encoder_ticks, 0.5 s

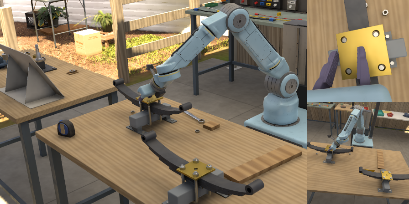R joints 12 33 -10 97 -68 55 -87, 556 -305 136, 0 -71 -71, -100 0 0, 35. Torso joints 475. Camera 1645 1115 824, -57 -73 -37, -77 64 -7
2183,2419,1933,3156,1270,2673,1053,35,475

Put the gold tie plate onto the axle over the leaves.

2180,2429,1930,3165,1263,2659,1077,0,475
